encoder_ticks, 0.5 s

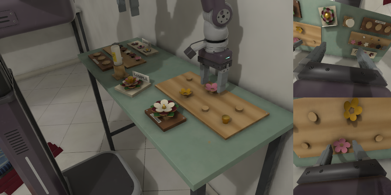R joints 20 76 6 80 0 18 -22, 467 -339 39, -1 0 -100, -4 100 0, 62. L joints -36 31 12 113 0 24 36, 350 -23 257, 0 0 -100, 0 100 0, 94. Torso joints 842. Base. Camera -4 -791 423, 37 75 -55, 86 -50 -11
2277,2915,2114,2959,2044,2255,1799,62,1636,2398,2187,3335,2047,2320,2460,94,842,0,0,2048

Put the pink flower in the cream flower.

2277,2919,2114,2956,2045,2255,1792,50,1636,2398,2187,3335,2047,2320,2460,94,842,0,0,2048
